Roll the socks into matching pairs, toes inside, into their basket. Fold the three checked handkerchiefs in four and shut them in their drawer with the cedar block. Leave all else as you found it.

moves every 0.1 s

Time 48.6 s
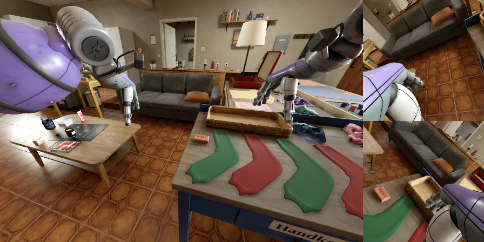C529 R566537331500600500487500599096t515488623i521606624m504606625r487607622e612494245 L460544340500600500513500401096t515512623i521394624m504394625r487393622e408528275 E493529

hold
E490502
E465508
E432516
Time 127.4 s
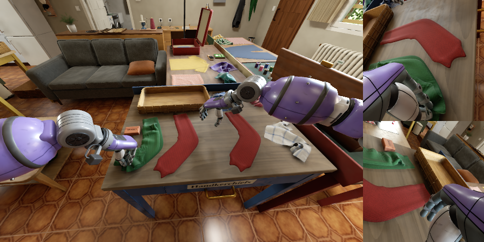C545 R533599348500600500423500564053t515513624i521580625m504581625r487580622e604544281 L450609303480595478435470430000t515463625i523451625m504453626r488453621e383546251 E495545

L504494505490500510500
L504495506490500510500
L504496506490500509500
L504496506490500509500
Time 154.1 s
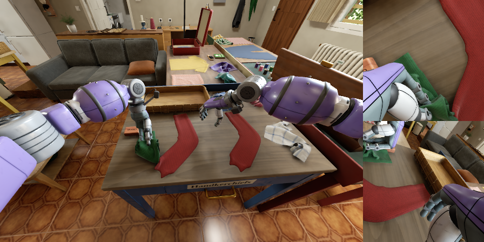C545 R533599348500600500423500564053t515513624i521580625m504581625r487580622e604544281 L467606322523550417513414452001t514464625i521448626m503447626r488453622e420551287 E495545

L499502503501500500500
L499503506
L499503507502500501500
L498503506
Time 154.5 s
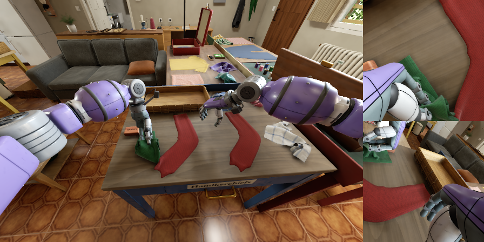C545 R533599348500600500423500564053t515513624i521580625m504581625r487580622e604544281 L466607324523552417514414450001t514464625i521448626m503447626r488453622e422551287 E495545

L499502504502500500500
L500501501501500500500
hold
hold
L499499501t503479492i499512495m501506497
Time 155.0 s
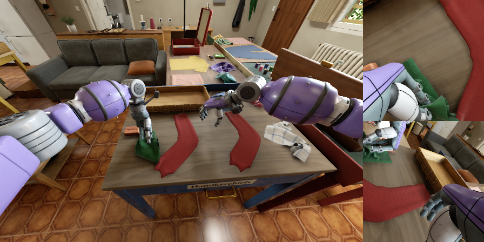C545 R533599348500600500423500564053t515513624i521580625m504581625r487580622e604544281 L466608325522553418514415449001t514464625i521448626m503447626r488453622e422551287 E495545

L499498502t502489496i500503499m501498499r499492501
L500497503t502508499i500485501m500486500r499480501
L500497502t501521499i499476500m500475500r499470500
L500497502t501525500i499474499m500479499r500478500
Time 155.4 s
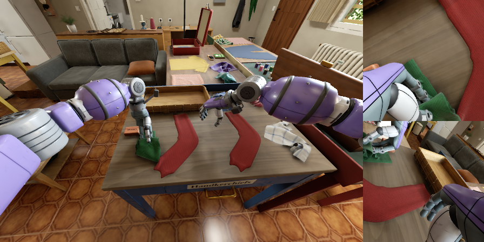C545 R533599348500600500423500564053t515513624i521580625m504581625r487580622e604544281 L466607326522553418514415449019t515470624i522437627m504435626r486435623e422551288 E495545

L500498502t500518500i499482498m500484499r501489499
L500498503t500507500i500492499r501493499
L499498503m500495500
L498496504502500500500m500496500
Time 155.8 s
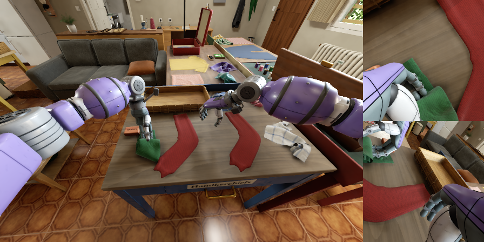C545 R533599348500600500423500564053t515513624i521580625m504581625r487580622e604544281 L466606327522553418514415449052t515487624i521420625m504420625r487421622e423550288 E495545

L498493506504500501500
L498492507504500501500m501498501
L498492507504500501500m500501501
L498492507505500501500
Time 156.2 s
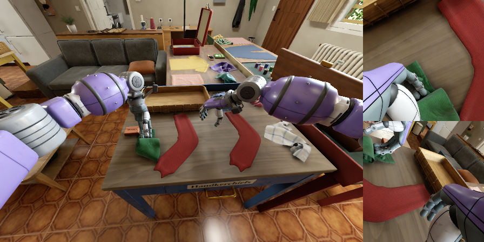C545 R533599348500600500423500564053t515513624i521580625m504581625r487580622e604544281 L465603330522558421515419444053t515487625i521419625m504418626r487420622e422548288 E495545

L498492507505500502500m500502500
L499491503508500502500
L500490499511500503500
L500490497512500503500
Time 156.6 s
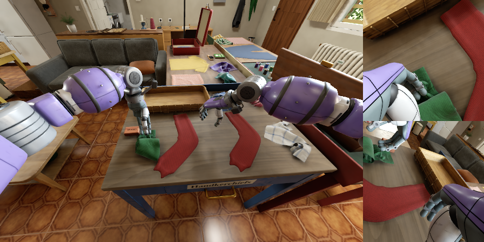C545 R533599348500600500423500564053t515513624i521580625m504581625r487580622e604544281 L464599332519568429518427435052t515487625i521419625m504419626r487419622e418546287 E495545

L500490496512500503500e481492491
L501490497513500503500e483490492
L501490497513500503500
L501492495513500503500
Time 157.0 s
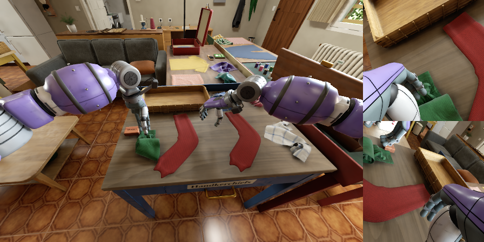C545 R533599348500600500423500564053t515513624i521580625m504581625r487580622e604544281 L464596331516580442520439423052t515487625i521419625m504419626r487419622e411542283 E495545

L502495492513500503500
L502497492513501503500
L502497492513501504500
L502497492512501504500
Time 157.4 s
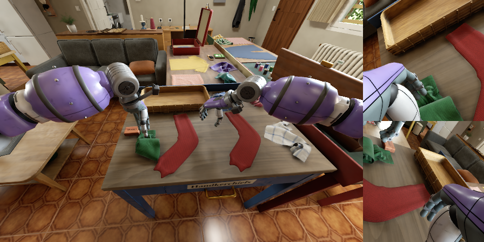C545 R533599348500600500423500564053t515513624i521580625m504581625r487580622e604544281 L465594328510592461523460411052t515487625i521419625m504419626r487419622e405541279 E495545

L503497492512501503500
L502498491513501503500
L502498491513501503500
L502498492513501504500
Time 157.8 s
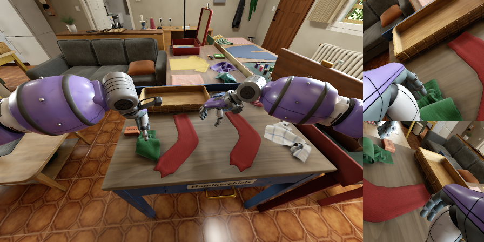C545 R533599348500600500423500564053t515513624i521580625m504581625r487580622e604544281 L466593326506598480523479405052t515487625i521419625m504419626r487419622e401542276 E495545

L503498492512501503500
L502498495507500502500
L500499498503500501500
hold
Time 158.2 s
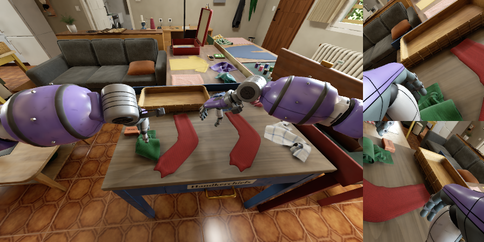C545 R533599348500600500423500564053t515513624i521580625m504581625r487580622e604544281 L466592324502600492523492403052t515487625i521419625m504419626r487419622e400542275 E495545

hold
L500503496504505500500t500503500i500497500m500497500r500497500e493499494
L499506491509510500500e487501487
L498507489512513500500r500497500
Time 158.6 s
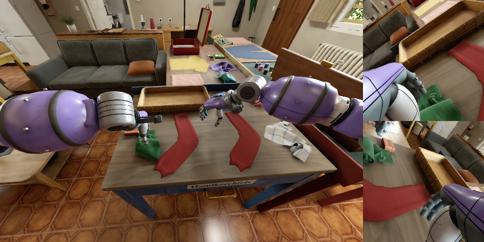C545 R533599347500600500423500564053t515513624i521580625m504581625r487580622e604544281 L466593322501600499515498401056t515489625i521417625m504417626r487417622e397542272 E495545

L498506489512513500500
L499506489511512500500
L499507489511512501500
L498507489511513501500
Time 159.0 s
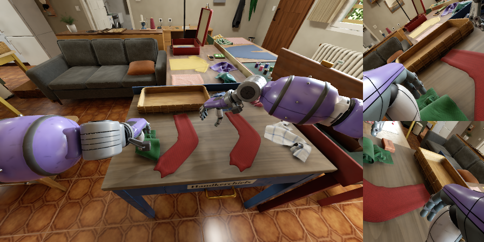C545 R533599348500600500423500564053t515513624i521580625m504581625r487580622e604544281 L465596318502599516496516401058t515490625i521417625m504417626r487416622e391545264 E495545

L498508490511512500500
L499510493509507499500
L500512496507502499500
L500514497505500499500
